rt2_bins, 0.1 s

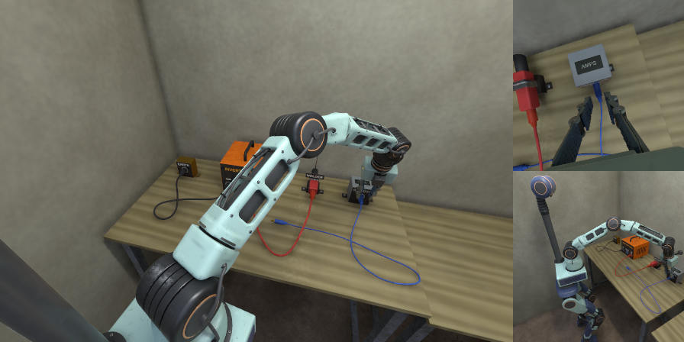R 666 -320 98, 30 3 -95, 11 -99 0, 29. Base. Camera -96 -191 700, 74 31 -60, 38 -93 -1

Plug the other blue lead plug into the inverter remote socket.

0 124 134 128 128 129 138 201 128 128 128
